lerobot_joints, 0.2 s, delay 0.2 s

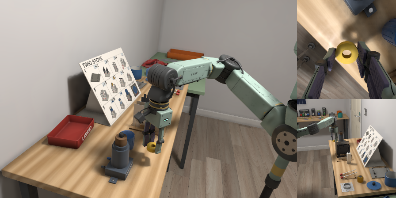R joints 74 108 -81 114 -70 91 9, 646 -107 75, 0 0 -100, 53 -85 0, 41. Torso joints 590. Camera 752 477 514, -11 -90 -41, -99 8 10
{"j1.pos": 74.1, "j2.pos": 107.7, "j3.pos": -80.9, "j4.pos": 113.6, "j5.pos": -70.1, "j6.pos": 90.9, "j7.pos": 8.9, "grip.pos": 34, "t1.pos": 589.8}

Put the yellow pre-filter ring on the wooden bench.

{"j1.pos": 73.8, "j2.pos": 104.2, "j3.pos": -86.6, "j4.pos": 116.4, "j5.pos": -75.7, "j6.pos": 86.5, "j7.pos": 10.3, "grip.pos": 33, "t1.pos": 589.9}
